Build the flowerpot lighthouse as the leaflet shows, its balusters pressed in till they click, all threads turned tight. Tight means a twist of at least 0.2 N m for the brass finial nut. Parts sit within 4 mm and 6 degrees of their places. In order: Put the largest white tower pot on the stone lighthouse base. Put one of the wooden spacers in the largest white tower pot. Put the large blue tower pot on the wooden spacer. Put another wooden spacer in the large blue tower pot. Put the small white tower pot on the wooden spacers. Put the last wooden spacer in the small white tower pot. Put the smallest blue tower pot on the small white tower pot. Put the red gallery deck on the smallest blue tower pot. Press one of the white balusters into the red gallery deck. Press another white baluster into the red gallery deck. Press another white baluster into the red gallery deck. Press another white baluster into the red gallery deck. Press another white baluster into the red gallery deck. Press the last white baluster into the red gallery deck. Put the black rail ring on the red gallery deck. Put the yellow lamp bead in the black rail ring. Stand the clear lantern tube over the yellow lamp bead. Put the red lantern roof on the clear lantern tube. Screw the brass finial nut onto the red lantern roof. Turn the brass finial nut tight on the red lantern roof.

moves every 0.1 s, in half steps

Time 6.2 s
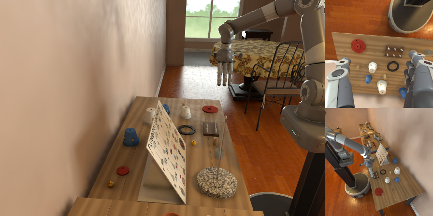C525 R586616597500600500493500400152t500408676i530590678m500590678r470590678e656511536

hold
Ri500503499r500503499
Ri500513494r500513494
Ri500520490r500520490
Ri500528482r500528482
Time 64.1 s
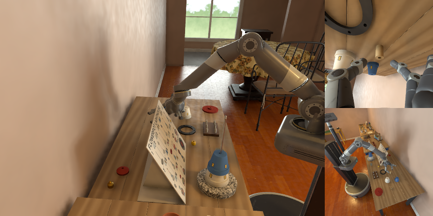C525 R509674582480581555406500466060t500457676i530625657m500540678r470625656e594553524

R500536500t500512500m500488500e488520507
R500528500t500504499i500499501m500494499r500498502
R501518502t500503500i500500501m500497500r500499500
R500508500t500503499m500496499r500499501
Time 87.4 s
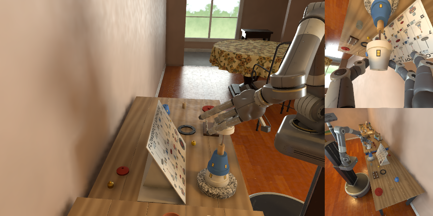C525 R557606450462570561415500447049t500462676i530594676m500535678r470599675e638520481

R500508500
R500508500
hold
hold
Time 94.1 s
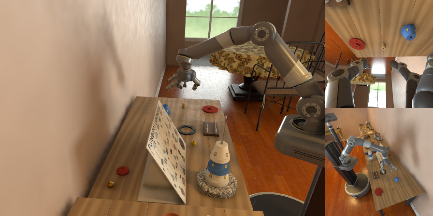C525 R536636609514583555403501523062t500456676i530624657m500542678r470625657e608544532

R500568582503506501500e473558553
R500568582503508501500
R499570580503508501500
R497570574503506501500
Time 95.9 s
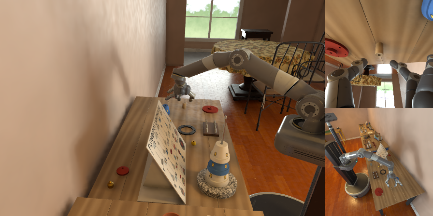C525 R536671643520581555406500534062t500456676i530624657m500541678r470625657e596576551

R502532499t500512500m500488500
R500538500t500512500m500488500
R500534500t500503499m500496499r500499501
R502528499t500507499i500495504m500491498r500495504
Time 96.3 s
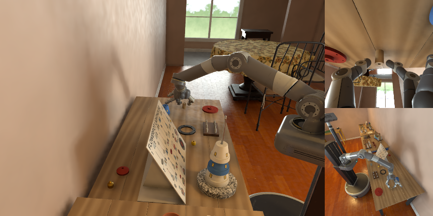C525 R536679642521581555406501534041t500466676i530624657m500530678r470624657e594580552

R500520500t500502500i500501500m500497500r500499500
R500510500t500506499i500497503m500491498r500497502
Rt500501500i500503498m500502501r500504497
Rr500503498
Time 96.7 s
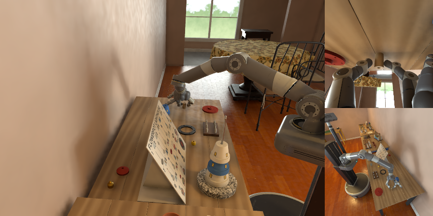C525 R536681642520581555406500534032t500470675i530624658m500525677r470624658e594582552

hold
Rt500503501m500497501
hold
Rt500504500m500495500
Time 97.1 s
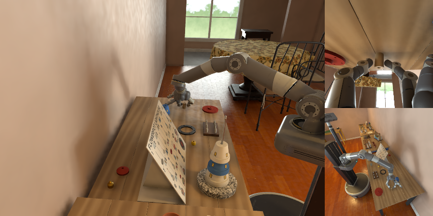C525 R536681642520581555406500534029t500472676i530624658m500525678r470625657e594581552

Rt500505500m500494500
Rt500505500m500494500
Rt500505500m500495500
Rt500501500m500497499
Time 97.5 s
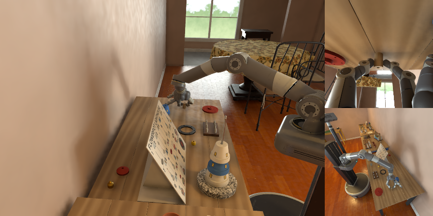C525 R536681642520581555406500534023t500475676i530624658m500521679r470625657e594581552

Rt500504498i500499501m500491496r500497503
Rt500508497i500494505m500486494r500493506
Rt500509496i500490508m500485494r500493506
Rt500510497r500492506
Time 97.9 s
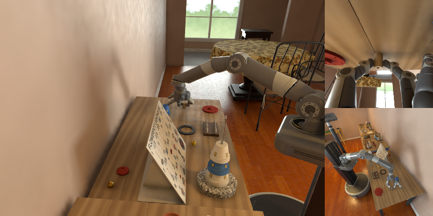C525 R536681642520581555406500534020t500476675i530617664m500520678r470618662e594581552

Ri500492506r500492506
Ri500492505r500492506
Ri500492505r500492505
Ri500492505r500492505
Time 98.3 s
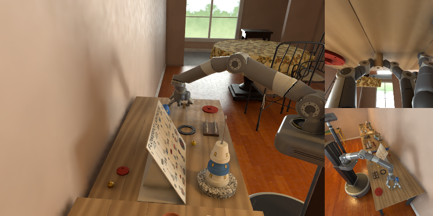C525 R536681642520581555406500534020t500476675i530608670m500520678r470609669e594581552

R500496500i500492505r500493504
R500482500i500492504r500492504
R500464496
R501450478500498500500i500496502r500494503
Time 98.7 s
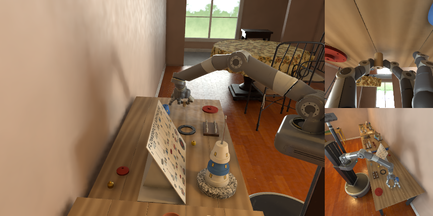C525 R536676642520581555406500534020t500476675i530599674m500520678r470600674e595579552

R502442457i500495502r500494503e518436480
R503434438500496500500
R504430428500496500500
R503428419498496501500
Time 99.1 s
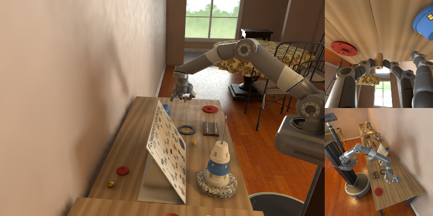C525 R537661628518581556405500531020t500476675i530595676m500520678r470595676e599562545

R504428416
R506430415499496498500
R505434414499496498500
R505436411499496498500
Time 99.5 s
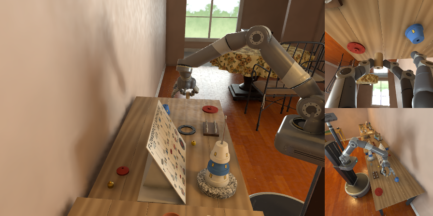C525 R538646609515581557404499527020t500476675i530594676m500520678r470595676e606546533

R506438408499496498500
R505440406499496498500
R504442405499496498500
R506446404499496498500
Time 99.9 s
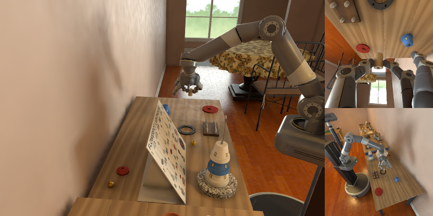C525 R539633588513581557403500523020t500476675i530594676m500520678r470595676e613535522

R507448403499496498500
R507452403497496499500
R508454400497496499500
R508456400499496498500
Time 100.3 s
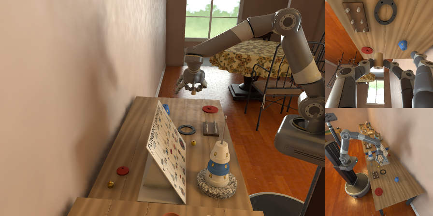C525 R541622566511581557402499519020t500476675i530594676m500520678r470595676e622527511

R510456399499494498500
R510456399499492498500
R510456399500490500500
R509458397500490500500
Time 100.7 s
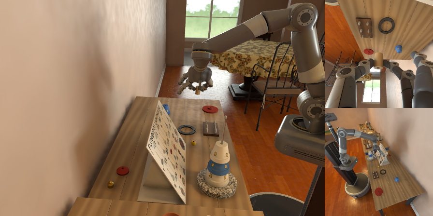C525 R543613544506581558401499512020t500476675i530594676m500520678r470595676e630522502

R510458399499488498500
R509458402499484498500
R511458401499484498500
R510460399499482498500
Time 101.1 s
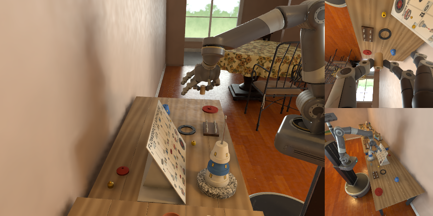C525 R546603522500581559400500500020t500476675i530594676m500520678r470595676e639519496

R510460399499480498500
R512462398500478500500
R513466397500476500500
R516470398499474498500
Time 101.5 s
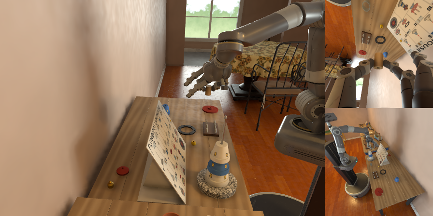C525 R548595499489581558402500482020t500476675i530594676m500520678r470595676e646517491

R516472398499472498500
R518478397500470500500
R518482394500468500500
R519488395500468500500
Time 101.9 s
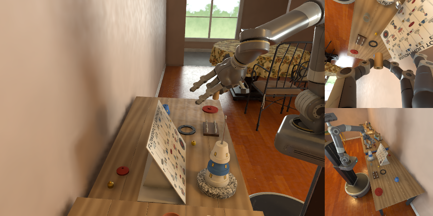C525 R552591476476581554409500459020t500476675i530594676m500520678r470595676e652516488

R520492400500468500500
R519496407497468499500
R518500417497472499500
R514504434500478500500
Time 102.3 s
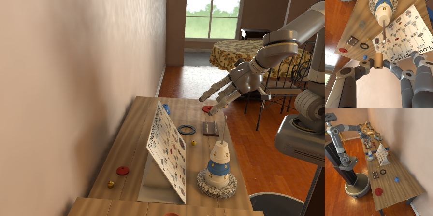C525 R557590456465581547420500440020t500476675i530594676m500520678r470595676e655516486

R509510448500482500500
R505518469
R504522491498496501500
R500514500
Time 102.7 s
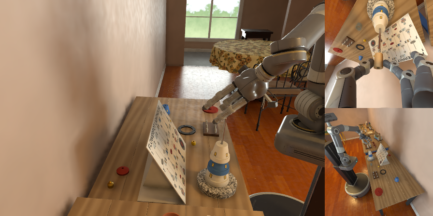C525 R557594450461581545425500434020t500476675i530594676m500520678r470595676e654516486

hold
R500500500499500498500
hold
hold
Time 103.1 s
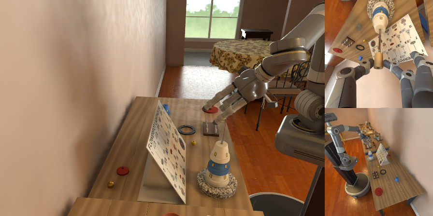C525 R557594450462581544425500434020t500476675i530594676m500520678r470595676e654516486

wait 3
R500500500
R498504501
R496508500501500502500
R497510502
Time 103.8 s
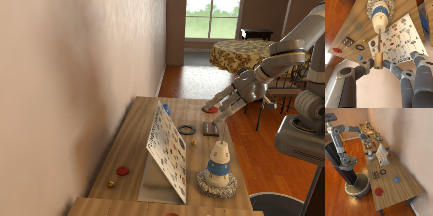C525 R557595450461581544425500434020t500476675i530594676m500520678r470595676e653516486

R500510500
R500510500
R500508500
hold
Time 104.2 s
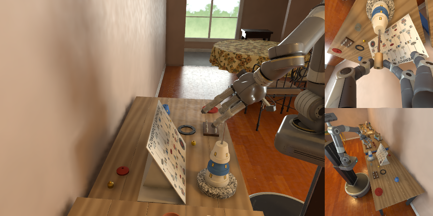C525 R557597450461581545425500434020t500476675i530594676m500520678r470595676e652516486

hold
hold
hold
R500512500
R500528500
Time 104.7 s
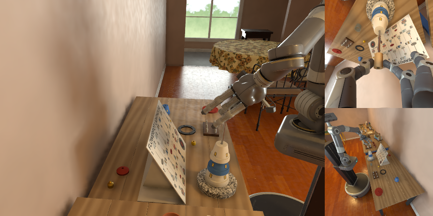C525 R557598450461581544425500434020t500476675i530594676m500520678r470595676e652516486

R500542500
R500552500
R500564500
R500572500
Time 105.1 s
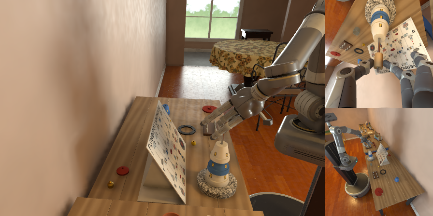C525 R557612450461581545424500434020t500477675i530594676m500519678r470595676e647517485

R500568500
R503560501
R503548501
R500538500e476506503
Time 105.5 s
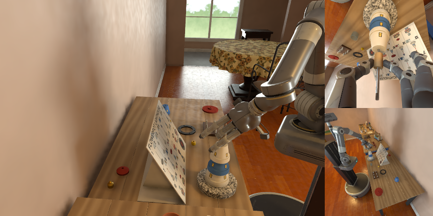C525 R557624450461580545425500434019t500477675i530594676m500519678r470595676e640518484

R500528500e480506505
R500518500
R502508499
hold
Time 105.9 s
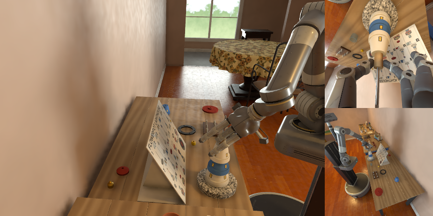C525 R557628450461581545425500434019t500477675i530594676m500519678r470595676e637520484

hold
Rt500507498m500490497
Rt500502499m500496499
Rt500499500m500501500
Rt500498500m500502500
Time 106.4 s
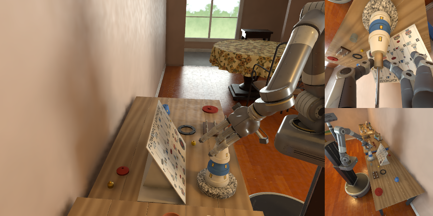C525 R557628450461581544425500434021t500476675i530594676m500520678r470595676e637519484

Rt500497500m500503500
Rt500495500m500504500
Rt500488500i500514493m500512500r500514492
Rt500485500i500520489m500516500r500519489
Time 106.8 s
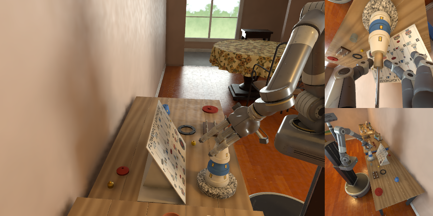C525 R557628450461581544425500434032t500471676i530597675m500526678r470597675e637519484

Ri500522486r500523485
Ri500516489r500517488
Ri500512491r500511491
Ri500507494r500507495
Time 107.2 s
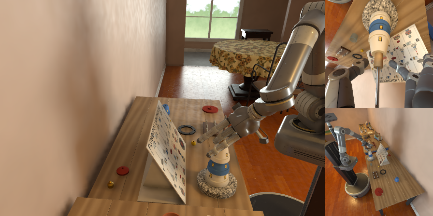C525 R557628450461581544425500434056t500459676i530621660m500539678r470621660e637519484

R500498500i500503497
R507490491i500501499
R514478485i500505496
R517462490500502500500i500505496
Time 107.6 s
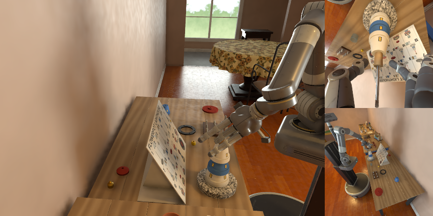C525 R558625448461581544425500434057t500459676i530622660m500539678r470624657e639519484

R514448504500506500500i500503497
R495442535500510500500
R479442566500514500500i500501499
R469448586499516498500i500503497
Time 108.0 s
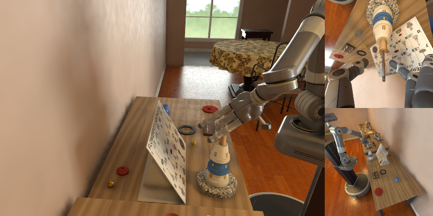C525 R558613455464581547420499440057t500459676i530622659m500539678r470624657e647517486

R466454592500516500500
R464464596500516500500i500503497
R463472599502516499500
R465482602503516501500
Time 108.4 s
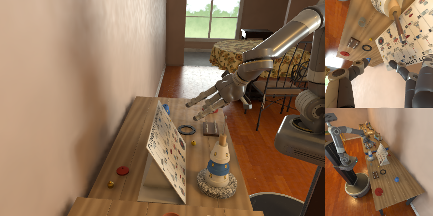C525 R550605477471581550414500450057t500459676i530622659m500539678r470624657e651516488

R465490602501516502500
R468494603501516502500
R466500604500516500500
R466504604500516500500
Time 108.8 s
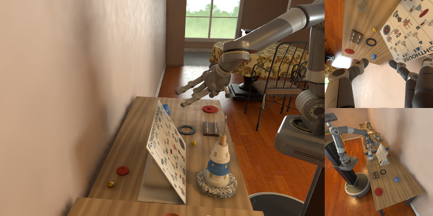C525 R542604499477581553408500461057t500459676i530622659m500539678r470624657e648517491

R467506605503514501500
R466508604503514501500
R467510601500514500500
R467512601501512502500
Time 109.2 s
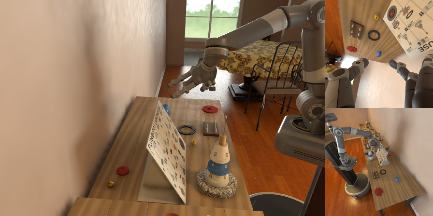C525 R535606522484581556404501472057t500459676i530622659m500539678r470624657e639519496

R468514603501512502500
R466516599501512502500
R464518600501512502500
R465520602501512502500
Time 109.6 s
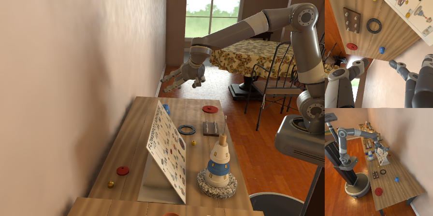C525 R527609545489581557402500481057t500459676i530622659m500539678r470624657e629522503

R466522599500512500500
R468526598500512500500
R468530598501510502500
R468536598501508502500
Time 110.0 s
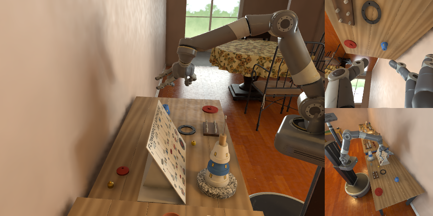C525 R520615567495581558400500490057t500459676i530622659m500539678r470624657e617530511

R467542594501508502500
R468548591503506501500
R470554587503504501500
R473562584501504502500e458554551
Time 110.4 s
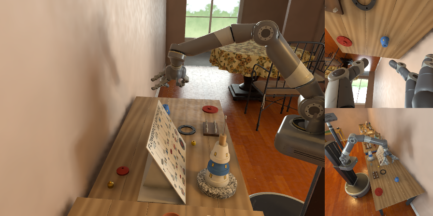C525 R513625588499581559400501496057t500459676i530622659m500539678r470624657e605541521

R472568579
R475572575501500502500
R476576570501500502500
R477580567
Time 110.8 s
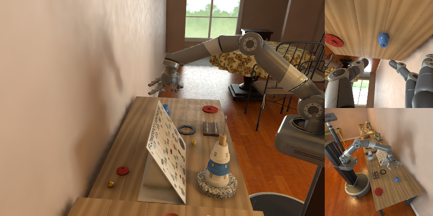C525 R508641605500581558400501498057t500459676i530622659m500539678r470624657e596555531

R478580564
R481574558
R483566550
R486556536
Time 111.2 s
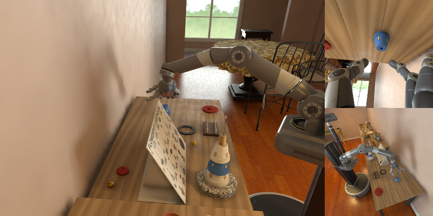C525 R503658618500581558400501499057t500459676i530622659m500539678r470624657e589571539

R488548523
R493538511
R498528504
R499514498
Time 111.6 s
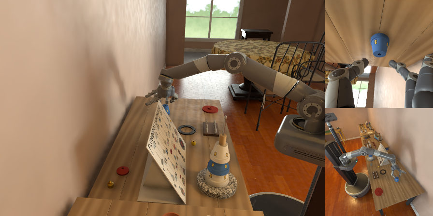C525 R502666622499581559400500498057t500459676i530622659m500539678r470624657e587578541

hold
hold
hold
hold
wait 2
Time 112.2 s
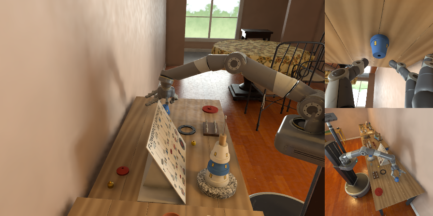C525 R502667621499581559400500498057t500459676i530622659m500539678r470624657e587578541

R501516502
R501530502
R501538502
R500534500
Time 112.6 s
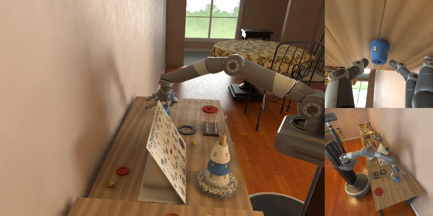C525 R502673622499581559400500498057t500459676i530622659m500539678r470624657e586581541

R502528499
R500520500
R500510500
R500502500
